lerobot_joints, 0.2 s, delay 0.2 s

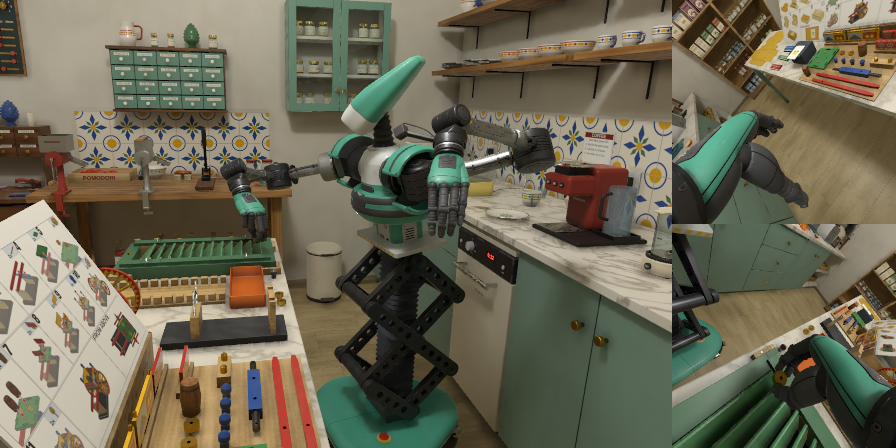R joints 78 38 -65 97 105 -80 -51, 453 -39 954, 0 1 -100, -27 96 1, 15, tips 15 33 124, 24 63 125, 6 62 125, -10 41 57, -21 41 51. L joints 77 143 -50 125 93 -75 47, 235 567 1130, 1 0 -100, -57 -82 0, 96, tips 15 12 123, 21 -106 124, 4 -106 125, -13 -107 122, -28 -104 102. Torso joints 232. Base. Camera 779 1340 1366, -38 -89 -25, -92 39 2
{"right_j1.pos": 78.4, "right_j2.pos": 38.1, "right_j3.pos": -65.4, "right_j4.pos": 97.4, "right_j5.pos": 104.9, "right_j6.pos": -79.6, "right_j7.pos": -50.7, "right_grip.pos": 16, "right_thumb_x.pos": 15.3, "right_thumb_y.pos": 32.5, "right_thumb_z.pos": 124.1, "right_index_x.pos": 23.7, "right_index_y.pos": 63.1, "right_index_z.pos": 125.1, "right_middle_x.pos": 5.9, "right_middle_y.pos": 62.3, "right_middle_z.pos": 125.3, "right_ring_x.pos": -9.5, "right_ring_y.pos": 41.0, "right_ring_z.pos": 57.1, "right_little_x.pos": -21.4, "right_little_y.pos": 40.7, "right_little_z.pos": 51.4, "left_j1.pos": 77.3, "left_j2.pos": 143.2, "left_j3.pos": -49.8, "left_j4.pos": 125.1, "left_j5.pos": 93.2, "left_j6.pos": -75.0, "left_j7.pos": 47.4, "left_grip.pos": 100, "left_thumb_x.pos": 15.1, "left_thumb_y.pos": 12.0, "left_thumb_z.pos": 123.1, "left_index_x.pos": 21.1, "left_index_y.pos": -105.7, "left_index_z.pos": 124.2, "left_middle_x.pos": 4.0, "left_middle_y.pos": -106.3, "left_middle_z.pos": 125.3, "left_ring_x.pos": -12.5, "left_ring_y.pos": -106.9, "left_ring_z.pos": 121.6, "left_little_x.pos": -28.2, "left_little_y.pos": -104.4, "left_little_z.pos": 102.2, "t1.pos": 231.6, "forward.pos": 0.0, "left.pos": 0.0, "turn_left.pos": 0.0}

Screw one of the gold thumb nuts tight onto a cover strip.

{"right_j1.pos": 75.4, "right_j2.pos": 48.2, "right_j3.pos": -60.7, "right_j4.pos": 95.5, "right_j5.pos": 111.2, "right_j6.pos": -89.3, "right_j7.pos": -66.9, "right_grip.pos": 0, "right_thumb_x.pos": 15.7, "right_thumb_y.pos": 48.2, "right_thumb_z.pos": 119.2, "right_index_x.pos": 22.6, "right_index_y.pos": 56.7, "right_index_z.pos": 123.4, "right_middle_x.pos": 5.4, "right_middle_y.pos": 54.8, "right_middle_z.pos": 122.7, "right_ring_x.pos": -10.1, "right_ring_y.pos": 43.6, "right_ring_z.pos": 55.4, "right_little_x.pos": -21.1, "right_little_y.pos": 40.8, "right_little_z.pos": 51.3, "left_j1.pos": 77.3, "left_j2.pos": 143.2, "left_j3.pos": -49.8, "left_j4.pos": 125.1, "left_j5.pos": 93.1, "left_j6.pos": -75.0, "left_j7.pos": 47.4, "left_grip.pos": 100, "left_thumb_x.pos": 15.1, "left_thumb_y.pos": 12.0, "left_thumb_z.pos": 123.1, "left_index_x.pos": 21.1, "left_index_y.pos": -105.7, "left_index_z.pos": 124.2, "left_middle_x.pos": 4.0, "left_middle_y.pos": -106.3, "left_middle_z.pos": 125.3, "left_ring_x.pos": -12.5, "left_ring_y.pos": -106.9, "left_ring_z.pos": 121.6, "left_little_x.pos": -28.2, "left_little_y.pos": -104.4, "left_little_z.pos": 102.2, "t1.pos": 231.6, "forward.pos": 0.0, "left.pos": 0.0, "turn_left.pos": 0.0}
